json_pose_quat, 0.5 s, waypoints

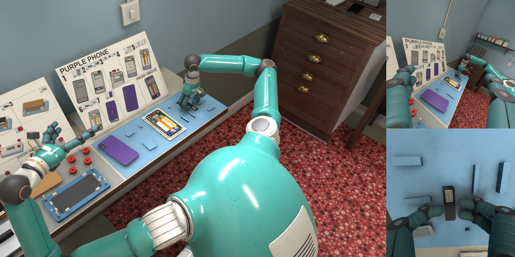R 508 -284 2, 1 -1 -100, 2 100 -1, 23, tips 0 -20 129, 12 20 131, -12 20 131. L 448 269 290, 42 -91 -7, -85 -42 31, 126, tips 0 75 145, 12 -74 147, -12 -74 147. Base. Camera -226 504 967, 47 -52 -72, -71 -70 4
{"right": {"position": [0.508, -0.284, 0.002], "rotation": [0.006, 0.010, 1.000, -0.004], "gripper": 0.023, "thumb": [0.000, -0.020, 0.129], "index": [0.012, 0.020, 0.131], "middle": [-0.012, 0.020, 0.131]}, "left": {"position": [0.448, 0.269, 0.290], "rotation": [0.454, 0.670, -0.292, 0.510], "gripper": 0.126, "thumb": [0.000, 0.075, 0.145], "index": [0.012, -0.074, 0.147], "middle": [-0.012, -0.074, 0.147]}, "base": [0.000, 0.000, 0.000]}

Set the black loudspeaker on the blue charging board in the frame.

{"right": {"position": [0.508, -0.284, -0.002], "gripper": 0.014, "thumb": [0.000, -0.016, 0.129], "index": [0.012, 0.014, 0.130], "middle": [-0.012, 0.015, 0.131]}}
